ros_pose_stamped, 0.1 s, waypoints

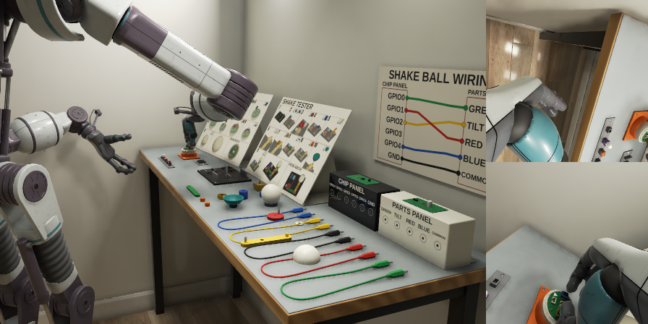R 711 -221 53, 15 11 -98, 81 55 19, 7, tips 25 39 134, 26 77 135, 9 54 93. L 581 -17 32, -6 -99 -10, -24 -9 97, 119, tips 22 14 152, 30 -130 154, 6 -130 154. Base. Camera -1018 -940 424, 94 27 -23, 27 -96 0
right_pose: {position: {x: 0.7111, y: -0.2210, z: 0.0529}, orientation: {x: 0.466, y: 0.880, z: 0.083, w: 0.042}}
right_gripper: {position: 0.0065}
right_thumb: {thumb_x: 0.0245, thumb_y: 0.0386, thumb_z: 0.1337}
right_index: {index_x: 0.0263, index_y: 0.0769, index_z: 0.1353}
right_middle: {middle_x: 0.0088, middle_y: 0.0543, middle_z: 0.0925}
left_pose: {position: {x: 0.5809, y: -0.0166, z: 0.0320}, orientation: {x: 0.734, y: -0.112, z: 0.060, w: 0.667}}
left_gripper: {position: 0.1190}
left_thumb: {thumb_x: 0.0215, thumb_y: 0.0137, thumb_z: 0.1519}
left_index: {index_x: 0.0299, index_y: -0.1297, index_z: 0.1536}
left_middle: {middle_x: 0.0058, middle_y: -0.1302, middle_z: 0.1545}
base: {forward: 0.0000, left: 0.0000, turn_left: 0.000}

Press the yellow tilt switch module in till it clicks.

right_pose: {position: {x: 0.7130, y: -0.2205, z: 0.0669}, orientation: {x: 0.466, y: 0.880, z: 0.085, w: 0.043}}
right_gripper: {position: 0.0127}
right_thumb: {thumb_x: 0.0251, thumb_y: 0.0329, thumb_z: 0.1377}
right_index: {index_x: 0.0262, index_y: 0.0776, index_z: 0.1352}
right_middle: {middle_x: 0.0080, middle_y: 0.0547, middle_z: 0.0925}
left_pose: {position: {x: 0.5825, y: -0.0165, z: 0.0328}, orientation: {x: 0.735, y: -0.116, z: 0.058, w: 0.666}}
base: {forward: -0.0006, left: -0.0004, turn_left: -0.001}
